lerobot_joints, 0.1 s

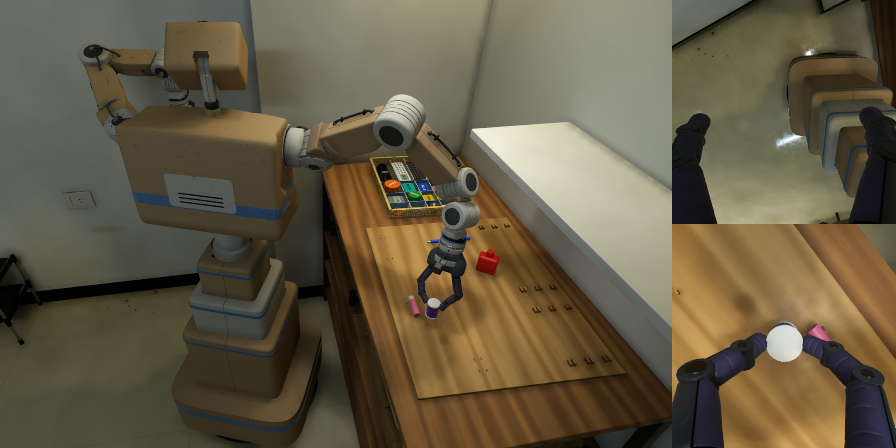R joints 39 138 -113 95 -43 28 -18, -197 -633 82, -28 11 -95, 39 92 -1, 27, tips 0 -22 146, 0 22 146. L joints 127 44 -102 130 -83 26 -94, 306 270 165, 0 0 -100, 0 -100 0, 126, tips 0 75 146, 0 -74 147. Torso joints 415. Base. Camera -973 -532 882, 78 15 -60, 20 -98 1
{"right_j1.pos": 39.4, "right_j2.pos": 138.1, "right_j3.pos": -113.2, "right_j4.pos": 94.8, "right_j5.pos": -43.0, "right_j6.pos": 27.7, "right_j7.pos": -17.7, "right_grip.pos": 21, "right_thumb_x.pos": 0.0, "right_thumb_y.pos": -21.6, "right_thumb_z.pos": 145.7, "right_index_x.pos": 0.0, "right_index_y.pos": 21.8, "right_index_z.pos": 146.3, "left_j1.pos": 126.8, "left_j2.pos": 43.9, "left_j3.pos": -102.0, "left_j4.pos": 130.3, "left_j5.pos": -83.4, "left_j6.pos": 26.3, "left_j7.pos": -94.5, "left_grip.pos": 100, "left_thumb_x.pos": 0.0, "left_thumb_y.pos": 74.6, "left_thumb_z.pos": 146.0, "left_index_x.pos": 0.0, "left_index_y.pos": -74.0, "left_index_z.pos": 146.6, "t1.pos": 415.5, "forward.pos": 0.0, "left.pos": 0.0, "turn_left.pos": 0.0}

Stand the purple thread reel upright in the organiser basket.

{"right_j1.pos": 34.8, "right_j2.pos": 137.8, "right_j3.pos": -102.3, "right_j4.pos": 102.5, "right_j5.pos": -46.6, "right_j6.pos": 25.1, "right_j7.pos": -11.8, "right_grip.pos": 10, "right_thumb_x.pos": 0.0, "right_thumb_y.pos": -12.9, "right_thumb_z.pos": 142.9, "right_index_x.pos": 0.0, "right_index_y.pos": 9.4, "right_index_z.pos": 142.3, "left_j1.pos": 126.6, "left_j2.pos": 43.9, "left_j3.pos": -102.0, "left_j4.pos": 130.3, "left_j5.pos": -83.3, "left_j6.pos": 26.2, "left_j7.pos": -94.5, "left_grip.pos": 100, "left_thumb_x.pos": 0.0, "left_thumb_y.pos": 74.6, "left_thumb_z.pos": 146.0, "left_index_x.pos": 0.0, "left_index_y.pos": -74.0, "left_index_z.pos": 146.6, "t1.pos": 416.2, "forward.pos": 0.1, "left.pos": 0.0, "turn_left.pos": 0.0}
